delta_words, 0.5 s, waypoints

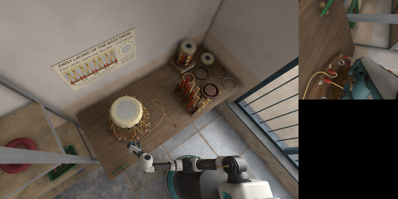R -77 1287 158, 1 60 80, -100 7 -4, 13, tips 18 27 107, 17 67 108, 7 44 74, -10 40 66, -21 39 60. Base. Camera 1405, 3 92 38, 100 -3 0

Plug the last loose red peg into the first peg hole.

R right 108 down 22 away 37 tipnear 26 ccw 12 tipright 16 open 1t500501500i500499500m500500500r500500500l501500499 B500500500
